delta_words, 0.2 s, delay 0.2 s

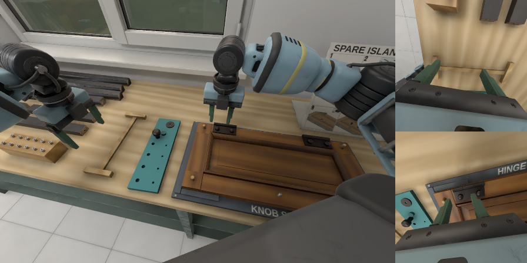R 76 354 369, 0 100 0, 98 0 -19, 46. L -339 344 302, 0 100 0, 31 0 95, 95. Base. Head -17 49. Camera 438, 0 75 66, 100 0 0

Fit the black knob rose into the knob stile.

R left 118 down 6 away 25 tipaway 0 L right 0 B500500500
